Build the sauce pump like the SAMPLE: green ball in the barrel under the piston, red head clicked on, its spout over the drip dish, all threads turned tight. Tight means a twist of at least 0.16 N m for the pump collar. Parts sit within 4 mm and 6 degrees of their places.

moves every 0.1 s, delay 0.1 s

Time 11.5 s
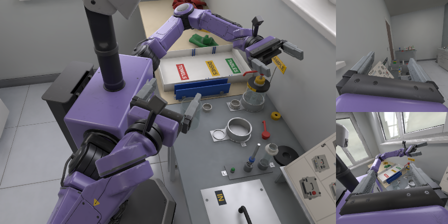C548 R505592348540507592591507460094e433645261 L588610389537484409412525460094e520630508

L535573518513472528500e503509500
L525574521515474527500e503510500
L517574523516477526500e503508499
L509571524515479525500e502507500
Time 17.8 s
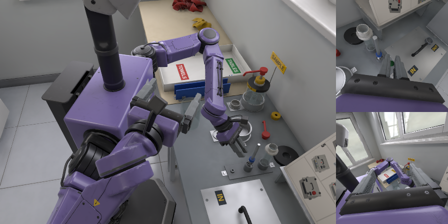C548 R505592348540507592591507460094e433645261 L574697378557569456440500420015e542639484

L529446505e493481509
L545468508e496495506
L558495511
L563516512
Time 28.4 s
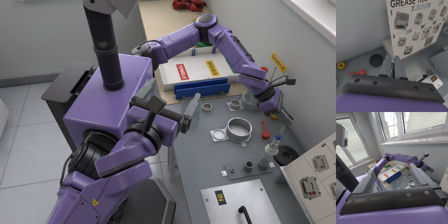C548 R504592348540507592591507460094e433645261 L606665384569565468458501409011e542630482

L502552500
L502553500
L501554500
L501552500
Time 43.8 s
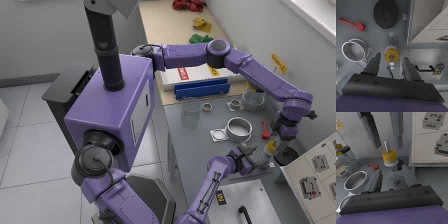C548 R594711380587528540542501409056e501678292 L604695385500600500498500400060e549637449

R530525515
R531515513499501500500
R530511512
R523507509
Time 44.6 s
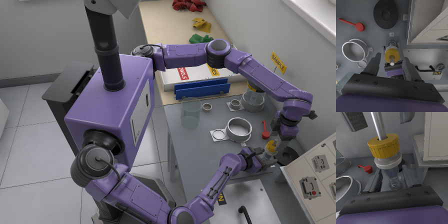C548 R608721387588529537539500408056e507682306 L604695386500600500498500400060e549637449

hold
hold
R500500500500500500483
hold
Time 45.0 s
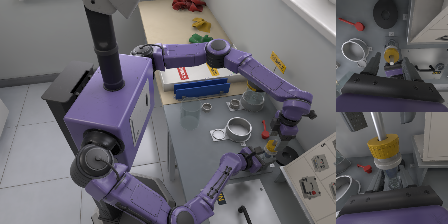C548 R608721387588529537539500408032e507682306 L604695385500600500498500400060e549637449

R500500500
hold
R500500500500500500494
hold
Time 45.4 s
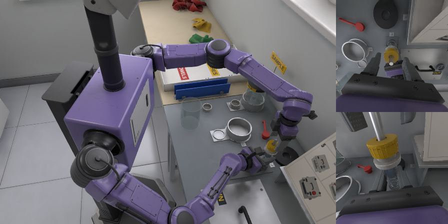C548 R608721387588529537539500408032e507682306 L604695385500600500498500400060e549637449

hold
L499508501
L499517501
L499523502
L499522501
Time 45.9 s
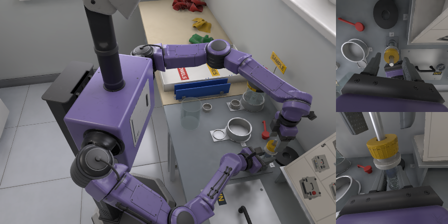C548 R608721387588529537539500408032e507682305 L604698386500600500498500400060e549638449

L499516500
L499509500
hold
L500501500500501500495
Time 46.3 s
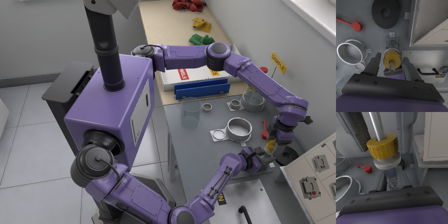C548 R608721387588529537539500408032e507682306 L604703386500600500498500400060e549640449

hold
L500500500500500500484
hold
hold
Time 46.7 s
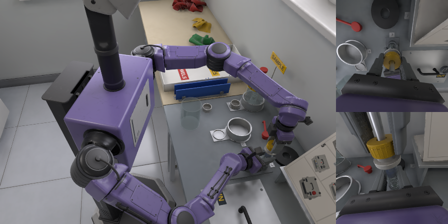C548 R608721387588529537539500408032e507682306 L604703386500600500498500400044e549640449

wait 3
L500500500500513500500
L500500500500528500500
L500500500500546500500
L500500500500559500500
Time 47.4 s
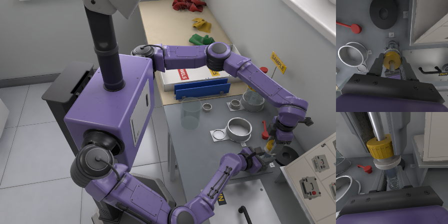C548 R608721387588529537539500408032e507682306 L604703386500600500482500402044e549640449

L500500500500567500500
L500500500500571501500
L500500500500572501500
L500500500500572501500
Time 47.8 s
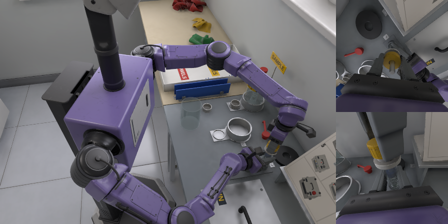C548 R608721387588530537539500408032e507682306 L604703386500600500422500437044e549639449

L499500500500572500500
L499500501500572500500
L499500501500573500500
L500500501500573501500
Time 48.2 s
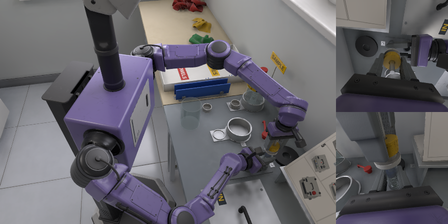C548 R608721387588529537539500408032e507682306 L604703386501600500400501510044e549637449

L500500501501573500500
L500500500501572500500
L500500500501572500500
L500500500501571500500
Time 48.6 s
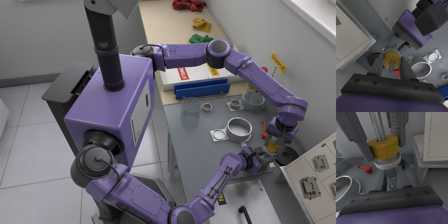C548 R608721387588529537539500408031e507682306 L604703386500600499436501577044e549636449

L500500501501564500500
L500500501501553500500
L500500501501535500500
L500500501501519500500
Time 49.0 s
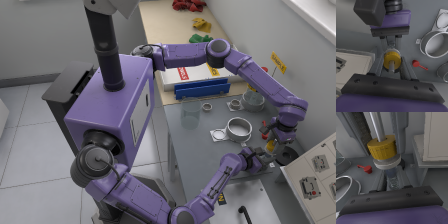C548 R608721387588529537539500408031e507682306 L604703386500600499498501600044e549636448

hold
hold
hold
hold
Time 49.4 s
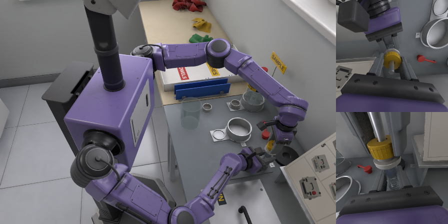C548 R608721387588529537539500408031e507682306 L604703386500600499509501600044e549636448

L500500500501500500510
hold
hold
hold
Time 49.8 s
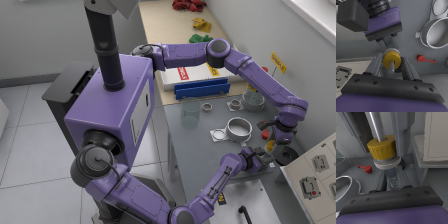C548 R608721387588529537539500408031e507682306 L604703386500600500509500600054e549636448

L499499500500491500500
L499499500500473500500
L499499500500453500500e501506503
L500500500500435500500
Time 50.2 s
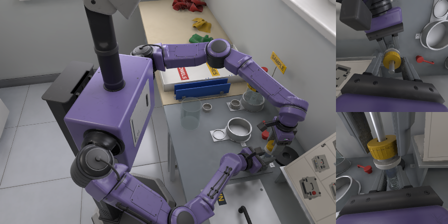C548 R608721387588529537539500408031e507682306 L604703386500600500495500600054e549636448

L500500500500425500500
L500500500500420500500
L500500500500418500500
L500500500500417500500
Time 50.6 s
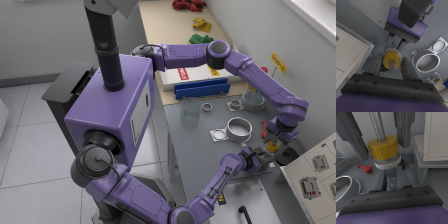C548 R608721387588529537539500408031e507682306 L604703386500600500425500567054e549638448

L500500500500417500500
L500500500500417500500
L499500500500417500500
L500500500500417500500
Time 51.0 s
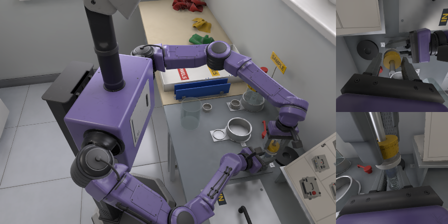C548 R608721387588529537539500408031e507682306 L604703386500600500401500483054e549639449

L500500500500421500500
L500500500500427500500
L500500500500443500495
L499499500500464500500
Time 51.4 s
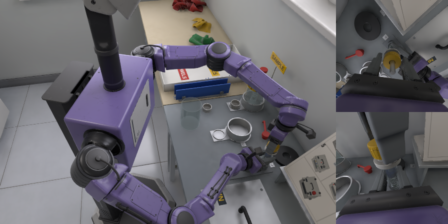C548 R608721387588529537539500408031e507682306 L604703386500600500447500415054e549640449

L499500500
hold
L500500500500499500490
hold
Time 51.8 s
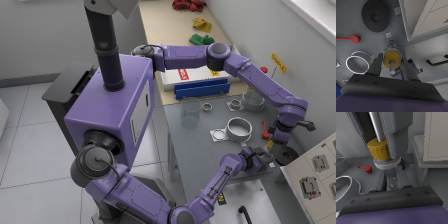C548 R608721387588529537539500408031e507682306 L604703386500600500467500406044e549640449

hold
hold
L500500500500500500494
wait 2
L500500500500509500500
L500500500500519500500
L500500500500527500500
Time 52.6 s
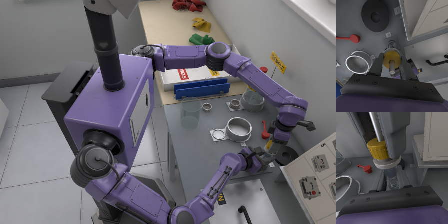C548 R608721387588529537539500408031e507682306 L604703386500600500463499407044e549640449

L500500500500528500500
L500500500500521500500
hold
hold
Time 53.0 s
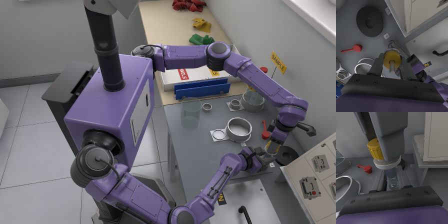C548 R608721387588529537539500408031e507682306 L604703386500600500440499420044e549640449

hold
hold
hold
L500500500500510500500
L500500500500519500500
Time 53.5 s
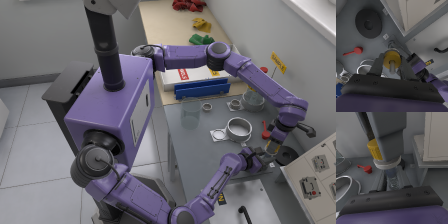C548 R608721387588529537539500408031e507682306 L604703386500600500438499422044e549640449

L500500500500527500500
L500500500500528500500
L500500500500521500500
hold
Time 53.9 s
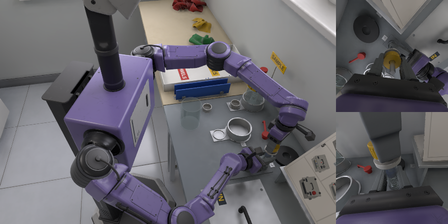C548 R608721387588529537539500408031e507682306 L604703386500600500420500441044e549639449

L500500500500505500500
hold
hold
hold
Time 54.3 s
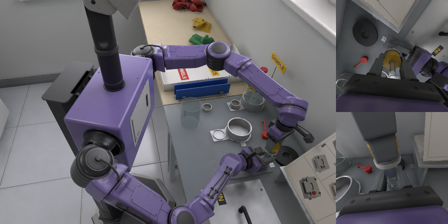C548 R608721387588529537539500408031e507682306 L604703386500600500416499447044e549639449

L500500500500510500500
L500500500500519500500
L500500500500527499500
L500500500500528500500
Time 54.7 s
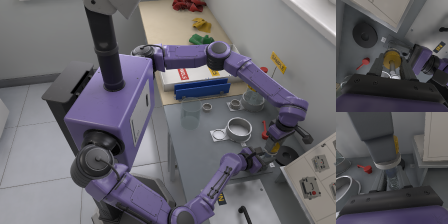C548 R608721387588529537539500408031e507682306 L604703386500600500408500460044e549639449

L500500500500521500500
L500500500500512500500
hold
hold
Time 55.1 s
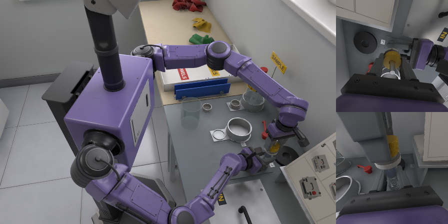C548 R608721387588529537539500408031e507682306 L604703386500600500403500477044e549639449

hold
L500500500500510500500
L500500500500519500500
L500500500500527500500
